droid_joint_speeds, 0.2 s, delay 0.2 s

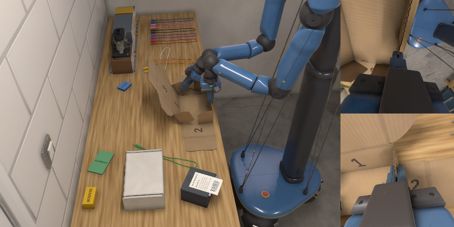R joints -17 -3 100 -11 -62 19, 534 -120 918, 60 0 -80, 0 -100 0, 7. L joints -29 6 101 1 -108 -61, 413 25 935, -2 0 -100, -100 1 2, 2. Torso joints 795. Base. Camera 650 1352 2056, -2 -75 -67, -100 7 -5

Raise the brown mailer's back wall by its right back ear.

[0.00, -0.01, 0.01, 0.00, 0.00, 0.00, 0.95, 0.00, 0.00, 0.00, 0.00, 0.00, 0.00, 1.00, 0.000, 0.000, 0.000, 0.00]
